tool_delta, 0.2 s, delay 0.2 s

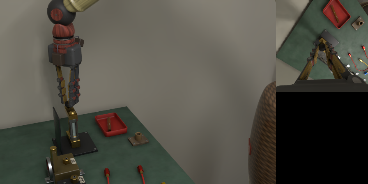R -217 494 1025, 0 100 0, 93 0 -37, 24. Camera 654, 1 42 91, 100 -1 0

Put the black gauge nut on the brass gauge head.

R500501504500500508494
